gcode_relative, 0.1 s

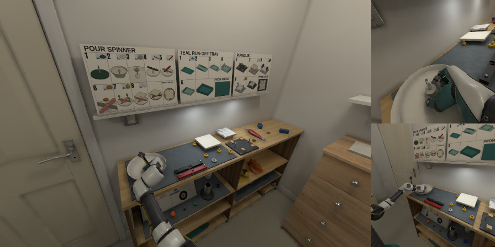R 686 -259 52, 74 26 -63, 34 -94 1, 22, tips 15 21 124, 16 73 125, 7 44 64, -10 43 56, -22 42 51. Base. Head -38 24. Camera 85 -59 618, 71 -56 -44, -61 -79 2

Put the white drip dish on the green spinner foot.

G91 G1 X0.0 Y0.0 Z0.0 A0.0 B0.0 C0.0 S27.0
M100 (index) -0.5 -1.3 0.0
M100 (middle) 0.0 -0.3 1.9
M100 (ring) 0.1 -0.5 3.7
M100 (little) 0.0 0.6 1.5
